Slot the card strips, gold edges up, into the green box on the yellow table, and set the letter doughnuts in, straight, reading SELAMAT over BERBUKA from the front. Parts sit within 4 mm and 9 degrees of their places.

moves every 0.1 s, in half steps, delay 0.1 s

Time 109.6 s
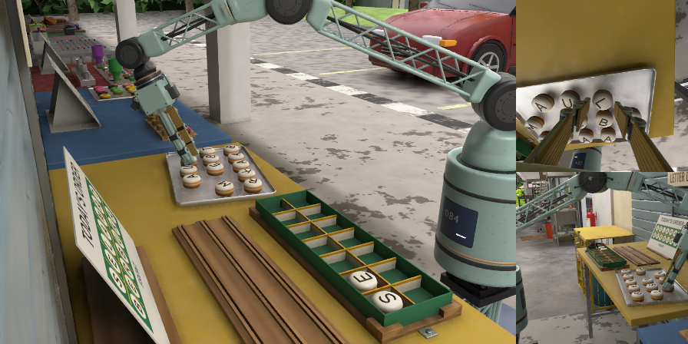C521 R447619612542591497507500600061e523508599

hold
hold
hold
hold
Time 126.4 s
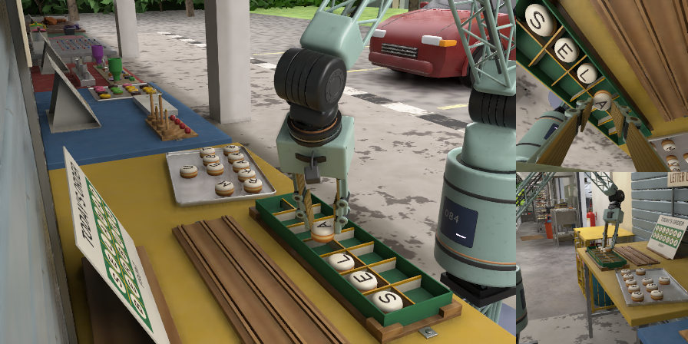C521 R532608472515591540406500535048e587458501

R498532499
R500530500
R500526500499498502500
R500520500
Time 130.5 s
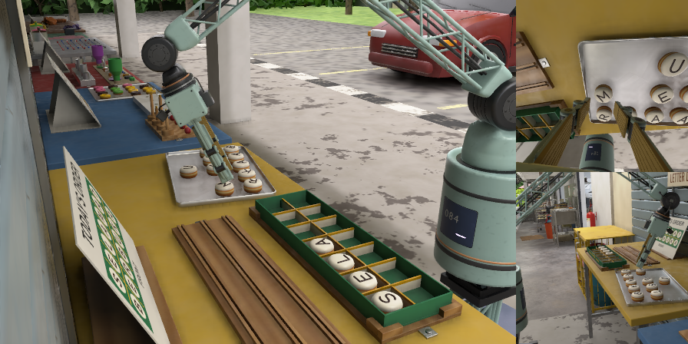C521 R477612557542591502494501600061e542474566

R498502499
hold
hold
R501500498
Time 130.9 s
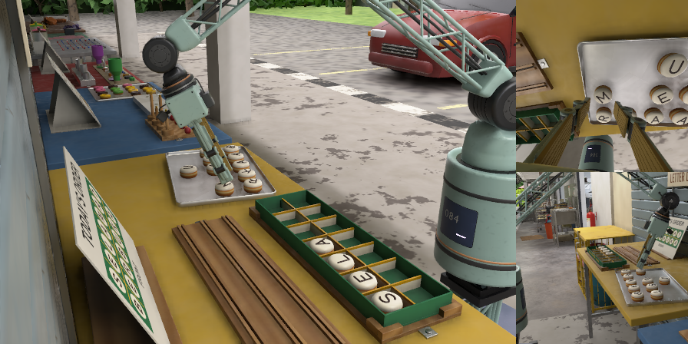C521 R477613557542591503493500600061e542474566

hold
R500502500
R502510501501500498500
R503520500
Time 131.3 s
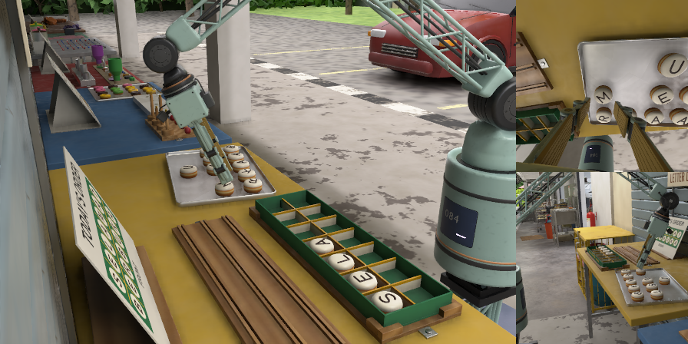C521 R477613557541591503493500600061e542474565

R501526498
R502524501
R500518500
R500512500
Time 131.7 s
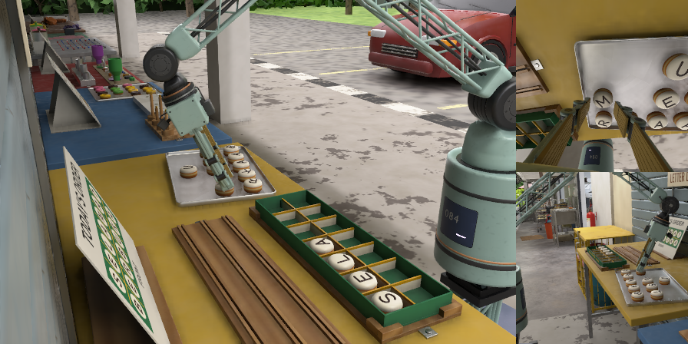C521 R478618557542591503493500600061e540477565

R500506500500500500500
hold
hold
R500500500500500500487
hold
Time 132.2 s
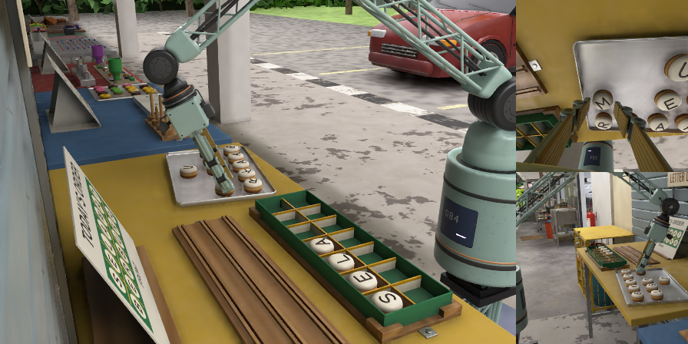C521 R478619557542591503493500600061e540478565

hold
hold
hold
hold
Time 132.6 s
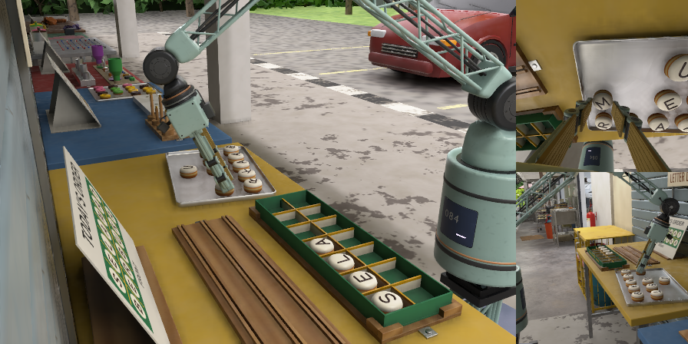C521 R478619557542590503493500600050e540478565

hold
hold
R500496500
R500494500
R500494500
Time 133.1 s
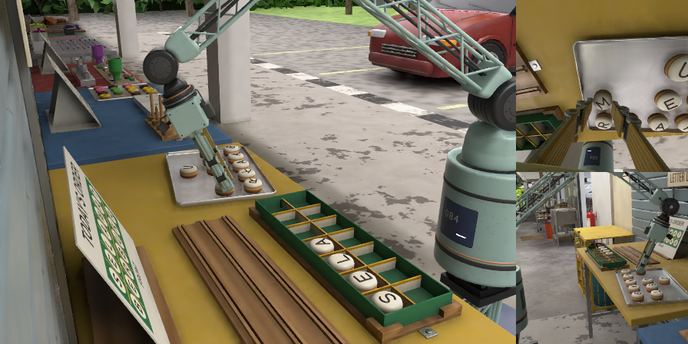C521 R478619557542590503493500600048e540477565

hold
hold
hold
R500486500
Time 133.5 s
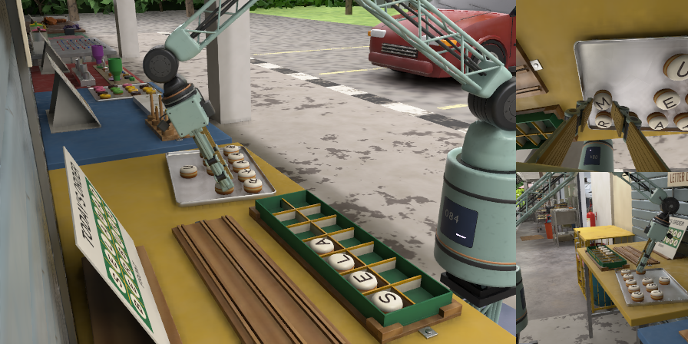C521 R478618557542591503493500600048e540477565

R501468498
R505448494
R510442485500502500500
R524452463500506500500
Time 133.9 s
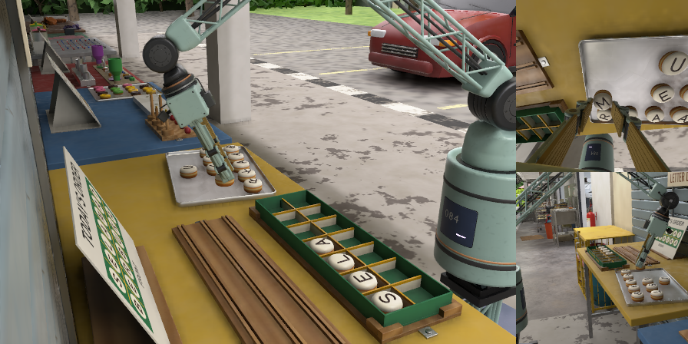C521 R478611556542591503493500600048e543474565

R540470442498510499500
R554484423500514497500
R561492412500516497500
R561498405498518499500
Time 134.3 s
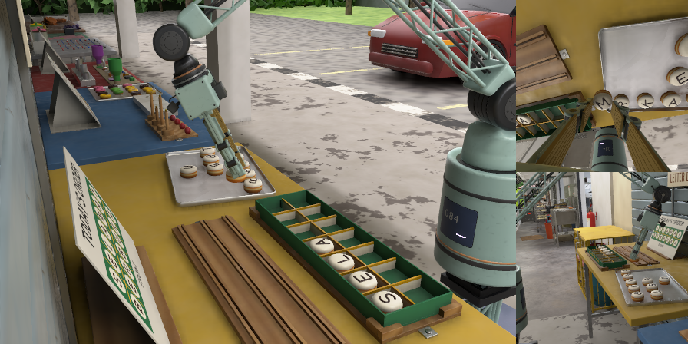C521 R488605542542591500501499600048e550466560

R562500408498518499500
R562500408498518499500
R563500406497518497500
R563498406496518499500
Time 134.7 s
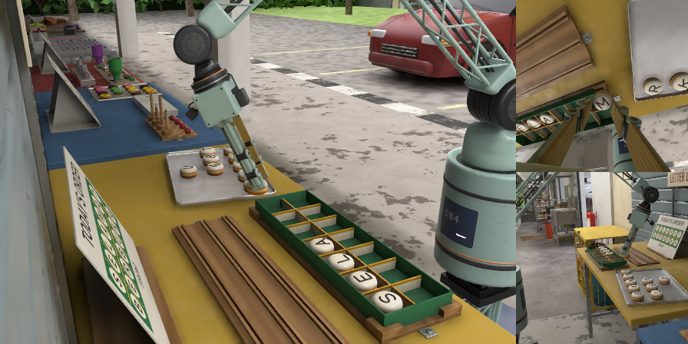C521 R502605522542591495514498599048e558459551

R564500408496518499500
R564502408497516497500
R562504408497516497500
R556506414497516500500
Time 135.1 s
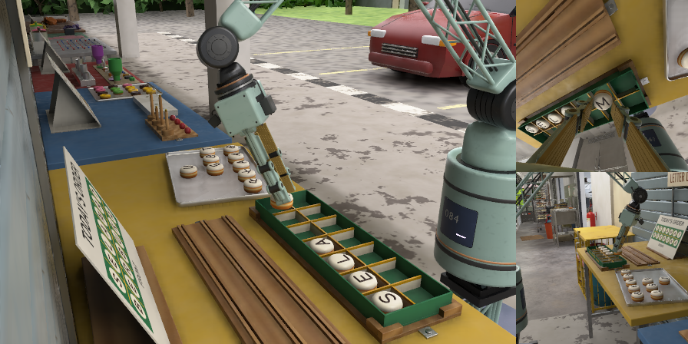C521 R515605502541591490526499597048e566454543

R550508427497516500500
R535508448496512499500
R518508470
R508506488
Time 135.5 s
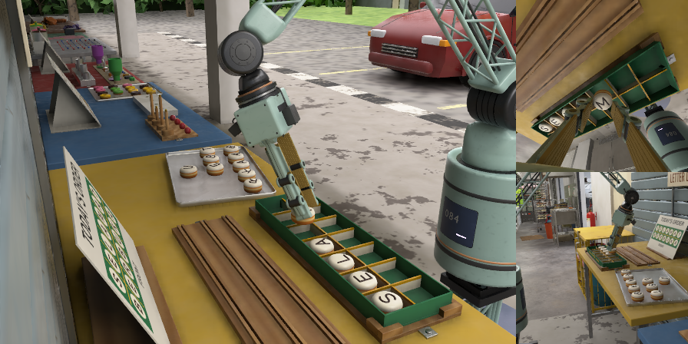C521 R525607488539591487534499594048e572451536

hold
R500502500498502499500
hold
R498502499
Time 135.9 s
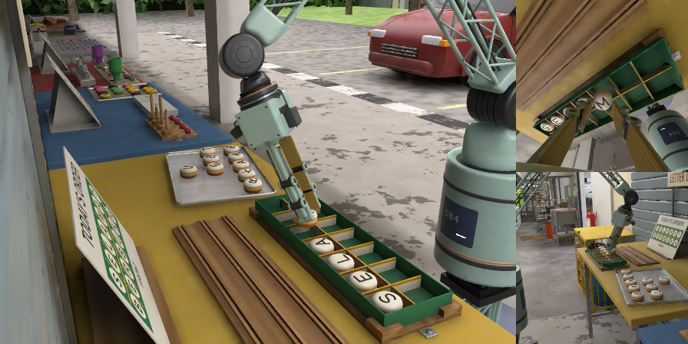C521 R526607487540591485535500594048e572452535

hold
hold
hold
R500510500
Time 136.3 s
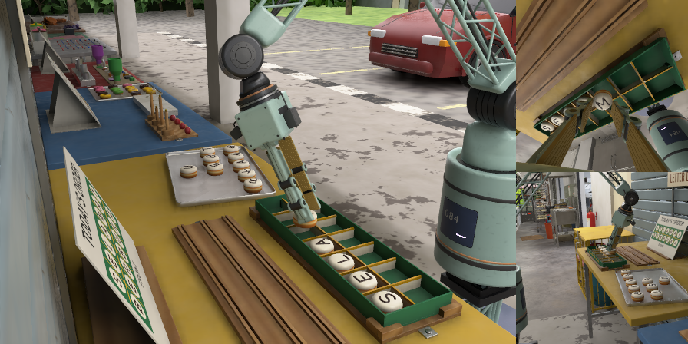C521 R525608487540591485535500594048e572452535

R500524500
R500532500
R500532500
R500526500499500502500
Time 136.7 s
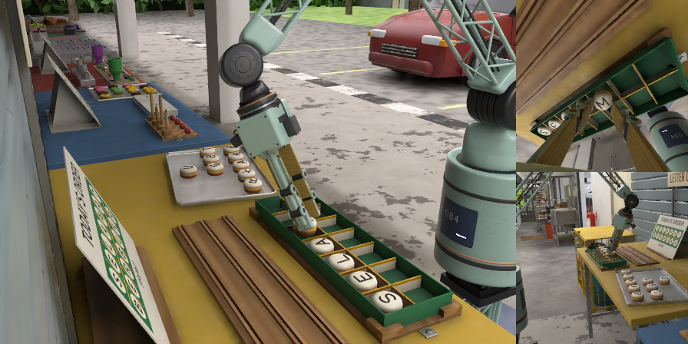C521 R525613487540590485535500594048e570454535

R500520500
R502510501
R500506500
R500502500
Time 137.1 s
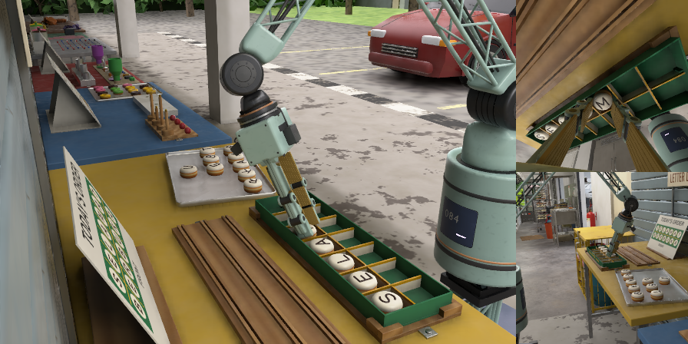C521 R525617487540590485535500594048e568456534

hold
hold
hold
R500500500500500500505
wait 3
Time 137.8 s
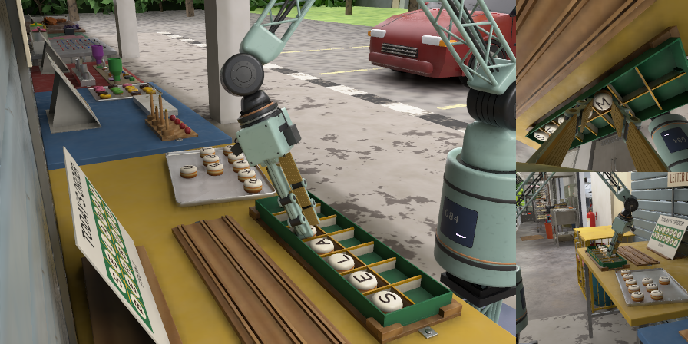C521 R525617487539591485535501594048e568456534

hold
hold
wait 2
R500484500
R500466503
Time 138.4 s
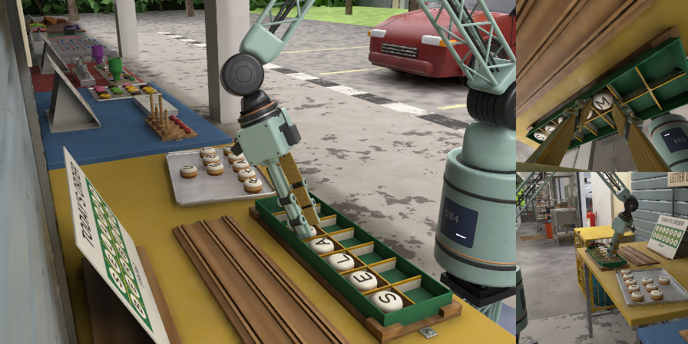C521 R525617487540591485535500594053e568456534

R498446509
R494440516500500500508
R486450541
R476468567
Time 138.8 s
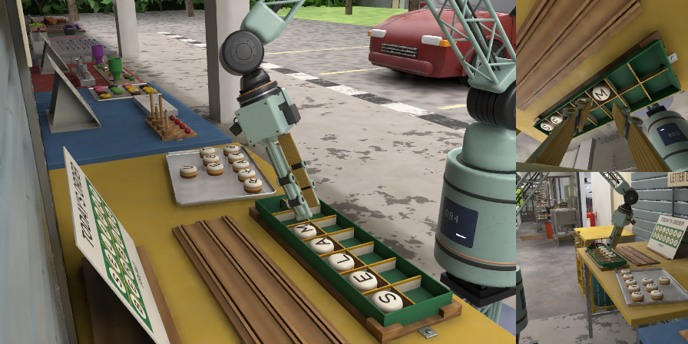C521 R525605490539591484535501594053e573451537

R469486590
R467494601501502498500
R463500606
R463500606
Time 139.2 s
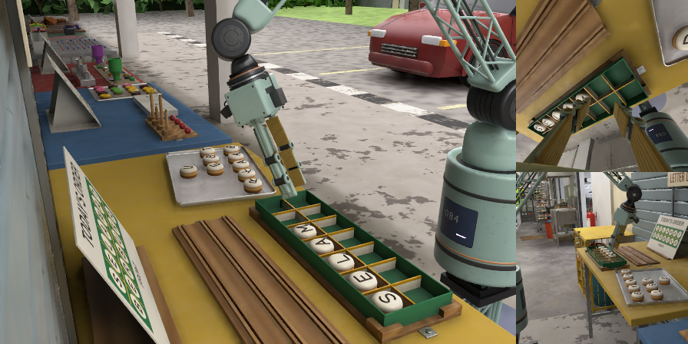C521 R518602510539591483537501593061e572448548

R463502606503500500500
R463502606
R465502607503500500500
R465502607504500498500
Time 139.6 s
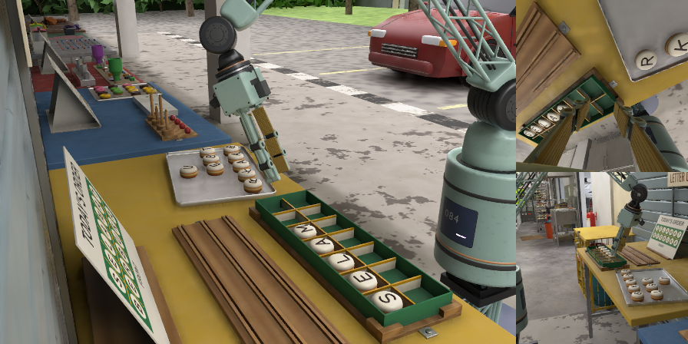C521 R510602533539590482537502593061e567449561

R465502607
R462504608504502501500
R465506607
R463510606
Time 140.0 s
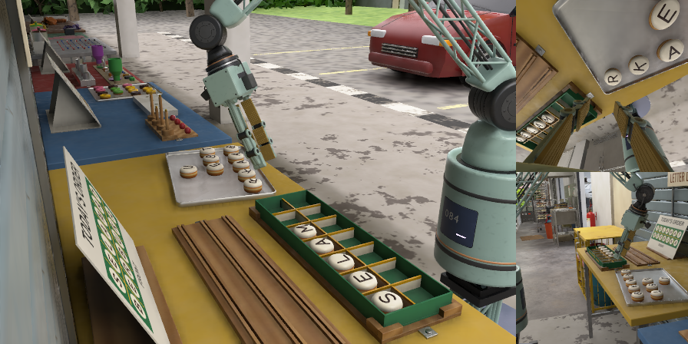C521 R502602556539590482539502592061e562452574

R465518605503500500500
R465524605
R465528605
R465528602504500501500
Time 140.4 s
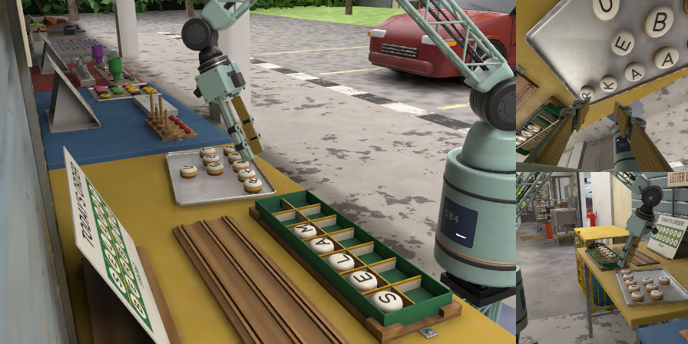C521 R495605579539590481540502592061e557457586

R468528592
R474526578
R482522551504500501500
R489516525
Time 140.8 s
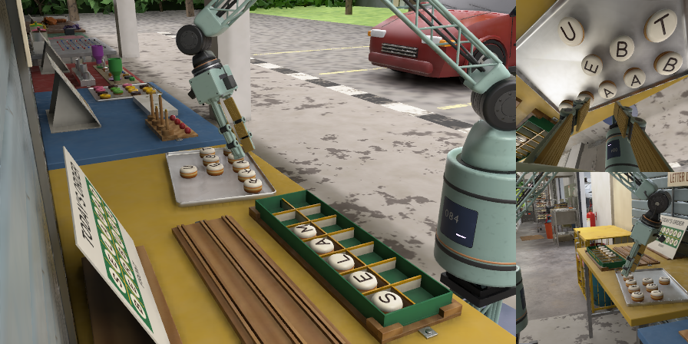C521 R489611598539590482540501592061e551465598

R496512507
hold
hold
R500500500
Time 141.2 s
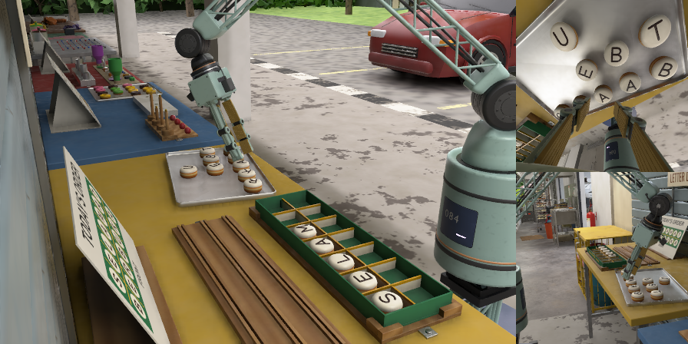C521 R488613599539590483540500592061e549467599

hold
R500502500
R500502500
R500510500
R500520500
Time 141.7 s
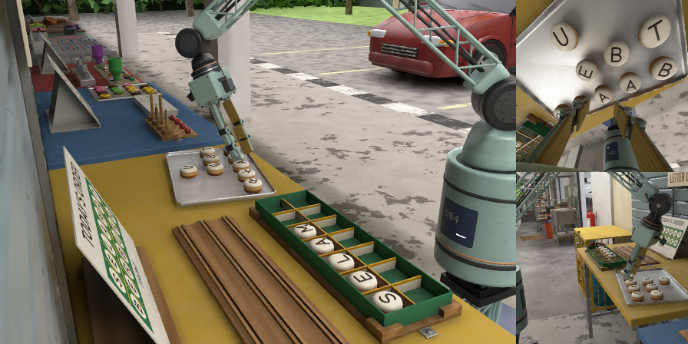C521 R488613600539591483540500592061e549467599

R500526500
R501526498
R501518498
R500512500
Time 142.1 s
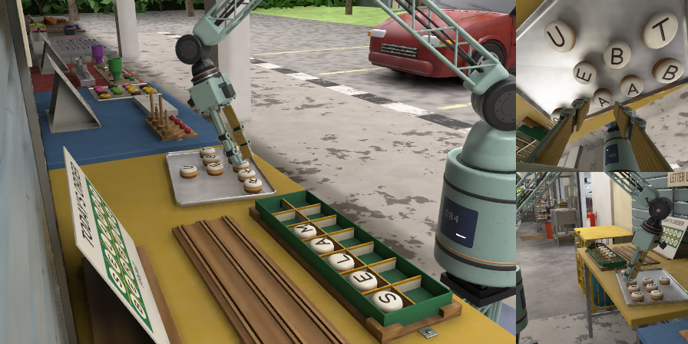C521 R488618599539590483540500592061e547469599

R499506502
hold
hold
R500500500499498502486
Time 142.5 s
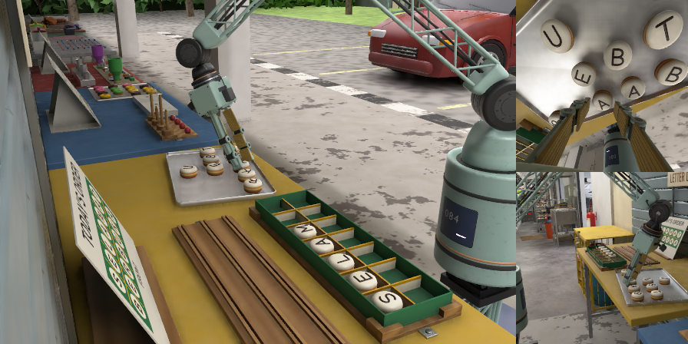C521 R488620599539590483540500592061e546470599

hold
R500500500500500500500
hold
hold
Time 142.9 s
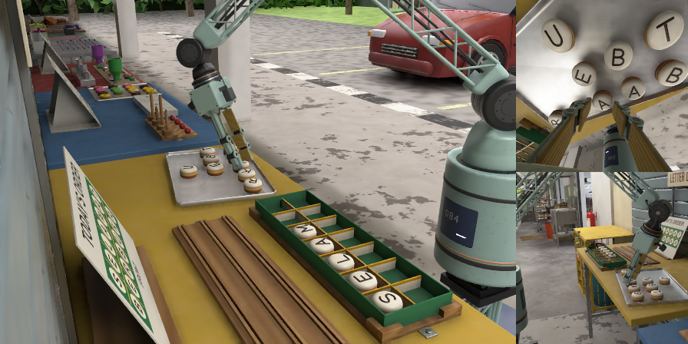C521 R488620599539591483539501592051e547470599

hold
hold
hold
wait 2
R500496500
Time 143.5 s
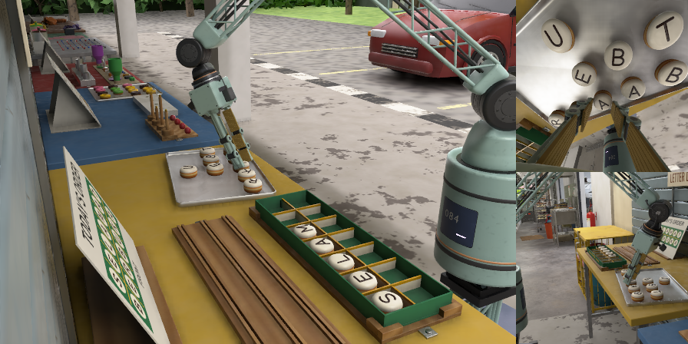C521 R488620599539591483539500592048e546470599

R500492500
hold
hold
hold
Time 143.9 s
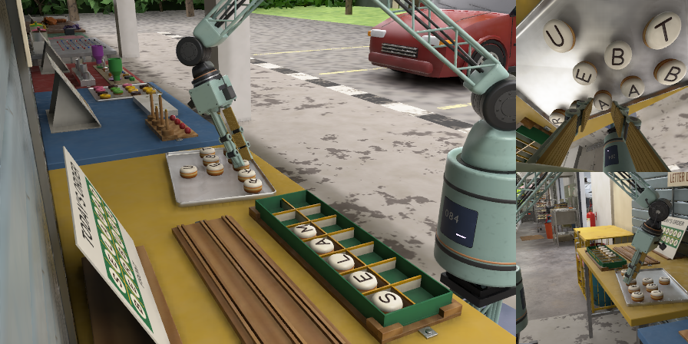C521 R488618599539591483539500592047e547469599

R500484500
R501466498
R502450494
R506444484
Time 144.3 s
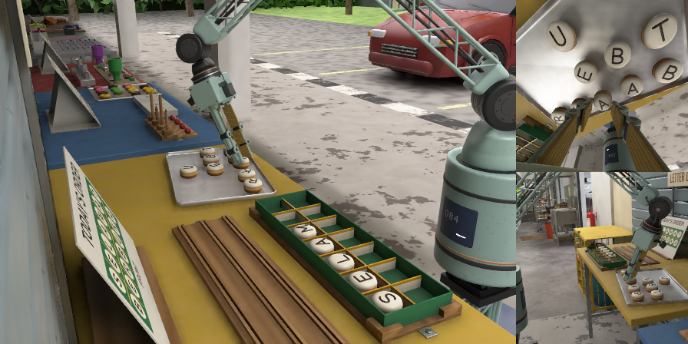C521 R488615599539591483539500592047e548467599

R513452458
R522468432
R528486407501498498500
R533494399
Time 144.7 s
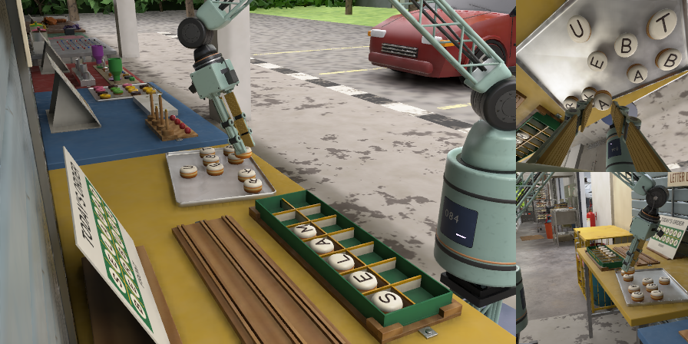C521 R491605591538591483540500592047e554460593

R532498393498498499500
R534498394
R532500393
R534500394
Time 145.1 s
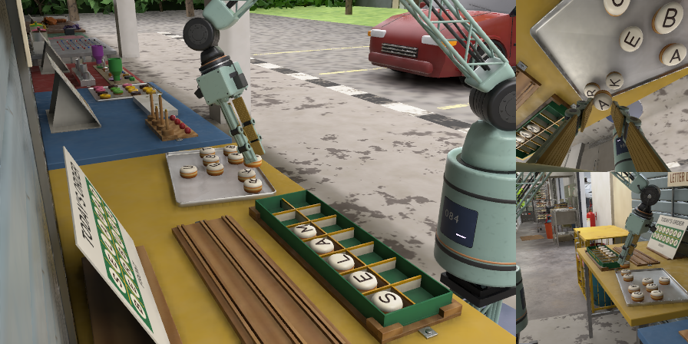C521 R498605568538591485538499593048e559455580

R534500394497498500500
R535500393
R532498393
R532500393497500497500
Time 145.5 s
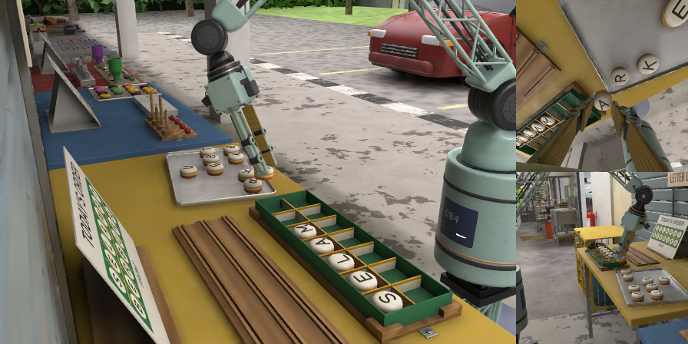C521 R505605545538591486537499593048e563452567

R534502391
R532504393496500499500
R531504397
R530508402496500499500
